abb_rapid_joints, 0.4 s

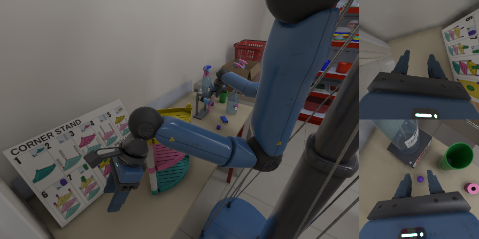R joints 29 2 93 -9 -65 -162, 485 -475 932, 37 -37 -85, -71 -70 0, 42. L joints 39 -10 128 -12 -90 -159, 345 485 1054, 23 45 -86, 89 -46 0, 48. Torso joints 831. Base. Camera 55 606 1460, 47 -70 -54, -83 -56 0
T_ROB_R: MoveAbsJ [28.7,1.9,92.6,-9.2,-64.6,-161.7], vmax, fine, tool0;
T_ROB_R: g_MoveTo 42.1;
T_ROB_L: MoveAbsJ [38.6,-9.8,127.6,-11.8,-89.8,-158.5], vmax, fine, tool0;
T_ROB_L: g_MoveTo 47.7;
Set_torso [831.5];
Set_base [0.0,0.0,0.0];

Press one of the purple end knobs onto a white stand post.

T_ROB_R: MoveAbsJ [28.4,3.0,84.9,-9.9,-58.6,-160.2], vmax, fine, tool0;
Set_base [0.1,0.0,0.0];
